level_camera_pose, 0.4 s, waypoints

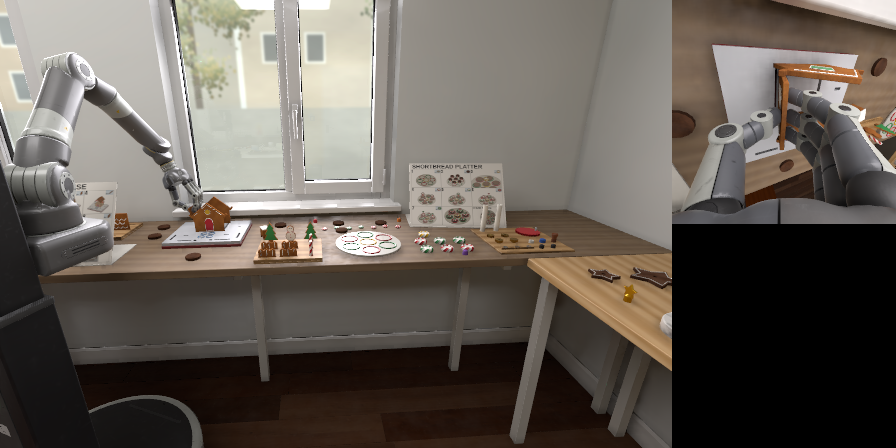R -618 387 1396, 39 92 2, 92 -39 7, 1, tips 0 -15 175, 30 10 178, 0 10 177, -30 9 178. Base. Camera 505, 0 32 95, 100 1 0
R346597599539592502592461507001t500500500i500500500m500500500r500500500 B500500500

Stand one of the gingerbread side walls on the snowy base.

R346599599539592502592461507000t500518492i500488495m500493497r500488495
